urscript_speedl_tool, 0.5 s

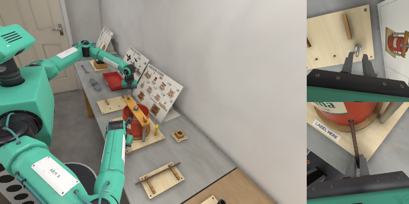R -99 714 572, 9 94 33, 96 0 -26, 9. L -130 684 1031, 0 100 0, 99 0 15, 23. Base. Camera 768, 5 58 81, 100 -8 0

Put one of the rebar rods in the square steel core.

speedl(in_tool([0.090, 0.000, 0.032, 0.00, 0.00, 0.00]), a=5) # right
rq_move(255) # right
speedl(in_tool([0.000, 0.000, 0.000, 0.00, 0.00, 0.00]), a=5) # left
rq_move(201) # left
set_base([0.000, 0.000, 0.000])
